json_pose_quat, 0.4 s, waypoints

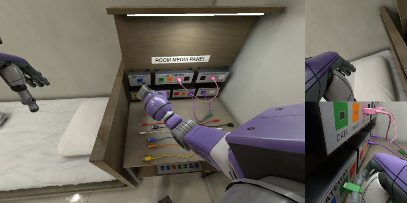R 589 -329 861, 48 -22 -85, -33 -94 6, 4, tips 19 33 107, 18 59 109, 6 45 62, -10 43 56. L 467 153 1187, 0 0 -100, -100 0 0, 96, tips 15 12 123, 21 -106 124, 4 -106 125, -13 -107 122. Base. Head -27 46. Camera 129 -36 1377, 62 -31 -72, -45 -89 0
{"right": {"position": [0.589, -0.329, 0.861], "rotation": [0.072, 0.950, -0.154, 0.262], "gripper": 0.004, "thumb": [0.019, 0.033, 0.107], "index": [0.018, 0.059, 0.109], "middle": [0.006, 0.045, 0.062], "ring": [-0.010, 0.043, 0.056]}, "left": {"position": [0.467, 0.153, 1.187], "rotation": [0.000, 0.707, -0.707, 0.002], "gripper": 0.096, "thumb": [0.015, 0.012, 0.123], "index": [0.021, -0.106, 0.124], "middle": [0.004, -0.106, 0.125], "ring": [-0.013, -0.107, 0.122]}, "base": [0.000, 0.000, 0.000], "head": [-0.467, 0.799]}

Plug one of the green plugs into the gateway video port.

{"right": {"position": [0.596, -0.331, 0.862], "rotation": [0.072, 0.950, -0.154, 0.264], "gripper": 0.000, "thumb": [0.022, 0.062, 0.086], "index": [0.025, 0.031, 0.085], "middle": [0.006, 0.046, 0.062]}, "left": {"position": [0.468, 0.153, 1.187], "rotation": [0.000, 0.707, -0.707, 0.001]}}
